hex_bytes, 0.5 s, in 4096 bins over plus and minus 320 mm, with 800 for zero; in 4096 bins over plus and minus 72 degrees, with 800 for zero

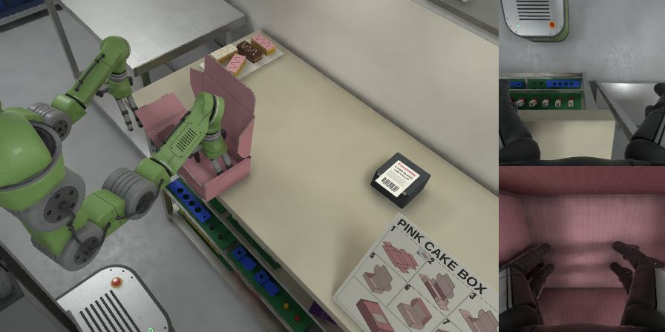R -89 1060 813, 1 100 1, -65 0 76, 90, tips 18 -53 146, 18 53 147, -18 53 147, -18 -53 147. L -422 1083 1062, -13 99 -10, -64 -1 77, 126, tips 19 101 127, 18 -101 129, -18 -102 129, -18 103 128. Base. Camera 1958, 2 79 61, 100 -2 0

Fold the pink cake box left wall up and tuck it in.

8008018048008008004598008008008008067F88008008008008008006BC7507017F975C800000800800800800800800800800800800800800800800800
